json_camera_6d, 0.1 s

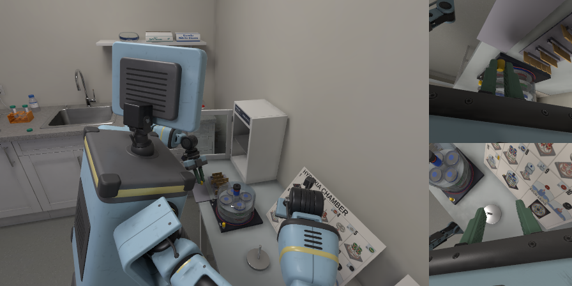R 245 235 738, 14 44 89, 96 17 -24, 50. L -70 195 1203, 28 96 6, 82 -27 51, 13. Base. Camera 850, 2 -87 -49
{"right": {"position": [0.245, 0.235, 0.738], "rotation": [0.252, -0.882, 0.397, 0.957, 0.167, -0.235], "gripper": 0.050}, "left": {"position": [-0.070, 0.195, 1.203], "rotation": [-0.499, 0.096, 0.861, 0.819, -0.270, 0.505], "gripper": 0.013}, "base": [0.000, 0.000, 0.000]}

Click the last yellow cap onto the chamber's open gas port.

{"right": {"position": [0.245, 0.235, 0.738], "rotation": [0.251, -0.883, 0.397, 0.957, 0.167, -0.235], "gripper": 0.050}, "left": {"position": [-0.033, 0.219, 1.175], "rotation": [-0.576, 0.124, 0.808, 0.749, -0.315, 0.583], "gripper": 0.007}, "base": [0.000, 0.000, 0.000]}
